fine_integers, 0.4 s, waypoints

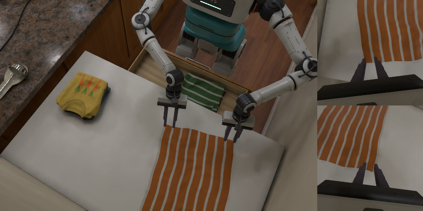R 618 60 853, 42 16 -89, 35 -94 0, 30. L 541 341 847, 24 7 -97, 30 -95 0, 32. Base. Camera 1093 274 2121, -38 -22 -90, -49 87 0
61791,5953,85290,-29293,-5348,-7019,3031,54145,34070,84680,-30456,-4675,-3876,3200,0,0,0

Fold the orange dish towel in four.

62449,6089,81875,-29583,-4558,-6911,3031,55245,34218,81608,-30334,-5028,-3970,3200,-15,2,1
